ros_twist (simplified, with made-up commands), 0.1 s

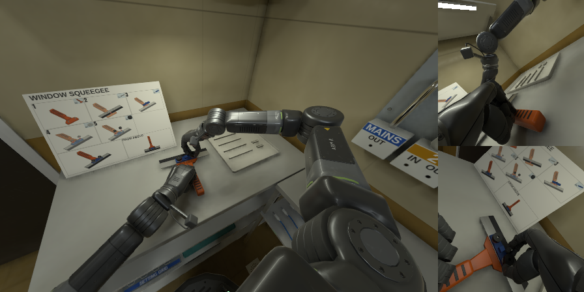R 535 -276 838, 0 0 -100, 93 36 0, 23, tips 15 27 124, 24 64 125, 6 64 125, -9 40 65, -21 39 60. L 422 -218 831, 32 -52 -79, -41 68 -61, 0, tips 21 -44 80, 17 -51 125, 6 -44 74, -10 -40 66, -22 -39 60. Base. Head -39 36. Camera 122 -57 1302, 55 -50 -67, -62 -78 8

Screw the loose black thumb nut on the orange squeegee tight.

right_twist: {linear: {x: -0.003, y: -0.003, z: -0.003}, angular: {x: -0.04, y: 0.03, z: -1.23}}
right_gripper: {position: 0.005}
right_thumb: {thumb_x: 0.015, thumb_y: 0.143, thumb_z: -0.049}
right_index: {index_x: -0.014, index_y: -0.067, index_z: -0.021}
right_middle: {middle_x: -0.006, middle_y: -0.063, middle_z: -0.030}
right_ring: {ring_x: 0.000, ring_y: 0.000, ring_z: -0.016}
right_little: {little_x: -0.002, little_y: -0.001, little_z: -0.022}
left_twist: {linear: {x: 0.000, y: 0.000, z: 0.000}, angular: {x: 0.00, y: 0.00, z: 0.00}}
left_gripper: {position: 0.000}
left_thumb: {thumb_x: 0.000, thumb_y: 0.000, thumb_z: 0.000}
left_index: {index_x: 0.000, index_y: 0.000, index_z: 0.000}
left_middle: {middle_x: 0.000, middle_y: 0.000, middle_z: 0.000}
left_ring: {ring_x: 0.000, ring_y: 0.000, ring_z: 0.000}
left_little: {little_x: 0.000, little_y: 0.000, little_z: 0.000}
cmd_vel: {linear: {x: 0.000, y: 0.000}, angular: {z: 0.00}}
head: {pan: 0.00, tilt: 0.00}
